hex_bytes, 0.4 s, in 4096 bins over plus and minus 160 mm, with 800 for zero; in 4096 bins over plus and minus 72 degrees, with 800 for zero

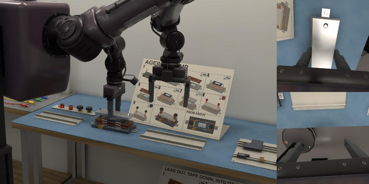R 115 346 1155, 0 100 0, 94 0 -34, 110. L -84 478 1403, 0 100 0, -39 0 -92, 56. Base. Camera 549, 1 27 96, 100 -4 0

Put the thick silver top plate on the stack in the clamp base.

8008008008008008000008038048C2800800800949800800800
